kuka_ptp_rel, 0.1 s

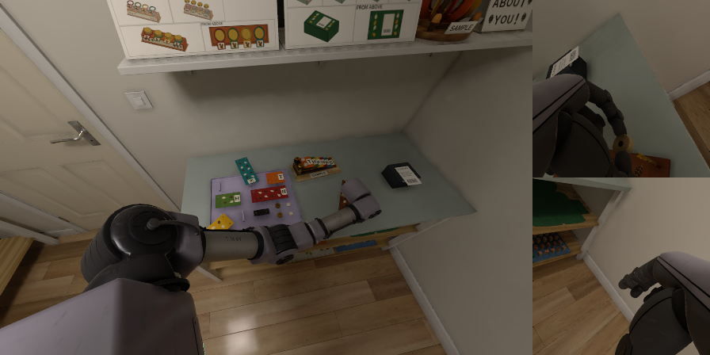R joints -7 17 133 17 -87 5, 410 -300 147, 0 0 -100, 99 15 0, 96, tips 15 -12 123, 26 105 124, 5 106 125, -16 106 122, -40 102 103. L joints 40 -6 58 -2 -62 -5, 699 205 95, 0 0 -100, -99 12 0, 7, tips 15 -30 108, 22 -60 109, 5 -45 64, -12 -42 58, -28 -39 52. Torso joints 557. Base. Head 65 54. Camera 191 67 802, 25 54 -80, 91 -42 0

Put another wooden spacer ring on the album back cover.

L: PTP_REL {A1 -0.02, A2 0.15, A3 -1.80, A4 0.14, A5 1.80, A6 -0.03}
L: GRIP(0.0)
